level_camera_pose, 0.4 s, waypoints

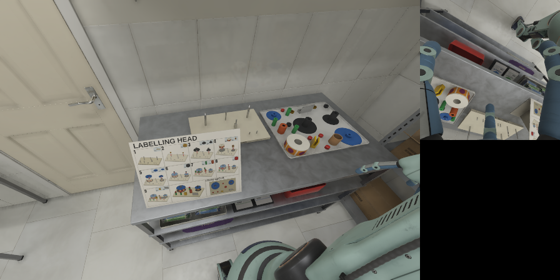R 550 475 212, 0 100 0, -98 0 -21, 142, tips 0 -82 147, 71 41 147, -71 41 147. Base. Head -12 50. Camera 1564, 0 76 65, 100 0 0
R637619303500600500402500479142t500500500i500500500m500500500 B500500500 E500500

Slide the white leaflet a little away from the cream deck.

R633618305500600499403500475126t500512500i490494500m510494500
